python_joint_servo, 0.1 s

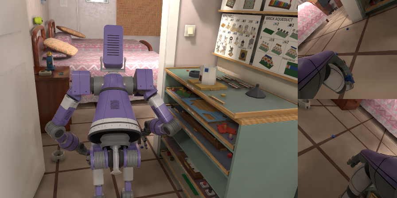R joints 13 34 -9 115 21 -46 2, 349 -237 232, -16 -6 -99, 93 34 -17, 96, tips 15 -10 124, 23 105 125, 7 105 126, -10 40 66. L joints 33 34 -42 80 31 -9 -14, 339 165 104, 0 0 -100, -76 65 0, 11, tips 15 -35 124, 24 -60 125, 6 -60 125, -10 -42 56. Torso joints 19. Base. Camera -1279 54 1235, 92 -18 -35, -17 -98 5
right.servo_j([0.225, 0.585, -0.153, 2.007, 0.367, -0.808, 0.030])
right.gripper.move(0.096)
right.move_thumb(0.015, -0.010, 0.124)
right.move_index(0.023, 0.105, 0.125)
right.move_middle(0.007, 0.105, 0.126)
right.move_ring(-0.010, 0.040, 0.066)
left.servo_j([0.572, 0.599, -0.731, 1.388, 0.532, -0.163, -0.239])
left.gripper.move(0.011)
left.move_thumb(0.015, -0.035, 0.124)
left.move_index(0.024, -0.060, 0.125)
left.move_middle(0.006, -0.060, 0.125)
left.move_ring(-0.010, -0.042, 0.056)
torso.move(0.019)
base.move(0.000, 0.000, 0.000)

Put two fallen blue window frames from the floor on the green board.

right.servo_j([0.229, 0.584, -0.155, 2.004, 0.367, -0.812, 0.029])
left.servo_j([0.580, 0.601, -0.740, 1.382, 0.540, -0.159, -0.237])
left.gripper.move(0.000)
left.move_thumb(0.016, -0.046, 0.121)
left.move_index(0.023, -0.055, 0.123)
left.move_middle(0.006, -0.055, 0.123)
left.move_ring(-0.010, -0.042, 0.057)
base.move(0.003, 0.001, 0.004)
